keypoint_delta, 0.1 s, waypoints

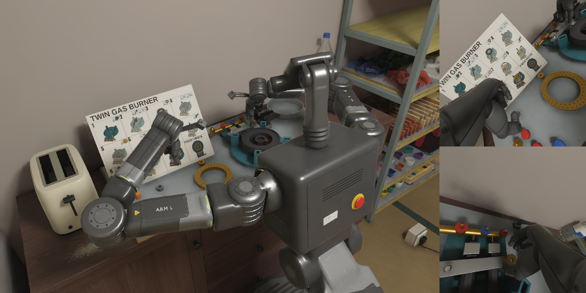R 98 764 1254, 0 100 0, -4 0 100, 39, tips 15 17 125, 24 71 126, 6 71 126, -10 41 66, -21 39 60. L -186 679 881, 0 100 0, 29 0 -96, 16, tips 17 -25 107, 18 -69 107, 7 -43 74, -10 -40 66, -22 -39 59. Base. Camera 847, -3 59 81, 100 5 0

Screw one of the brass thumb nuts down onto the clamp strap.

R498499504500500516501500484t500511498i500500500m500500500r500500499l501500499 L500500500501500496498500505t500501499i500500500m500500500r500500500l500500500 B500500500
